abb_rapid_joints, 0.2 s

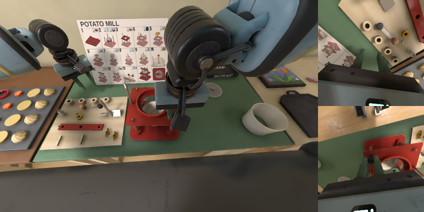R joints 142 25 -96 126 -71 82 -82, 347 -62 167, 1 0 -100, 0 100 0, 18. L joints 123 48 -94 89 93 -89 76, 567 297 95, 0 -1 -100, -58 81 -1, 36. Torso joints 381. Base. Head -4 56. Camera 194 -5 451, 55 -4 -83, -7 -100 0
T_ROB_R: MoveAbsJ [141.5,25.4,-95.9,125.8,-71.4,81.8,-82.1], vmax, fine, tool0;
T_ROB_R: g_MoveTo 17.7;
T_ROB_L: MoveAbsJ [122.8,47.6,-93.9,88.5,93.2,-88.7,76.2], vmax, fine, tool0;
T_ROB_L: g_MoveTo 36.3;
Set_torso [381.4];
Set_base [0.0,0.0,0.0];
Set_head [-3.8,56.4];

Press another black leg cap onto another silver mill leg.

T_ROB_R: MoveAbsJ [141.6,25.4,-95.9,125.8,-71.4,81.8,-82.1], vmax, fine, tool0;
T_ROB_R: g_MoveTo 0.0;
Set_head [-3.7,56.3];
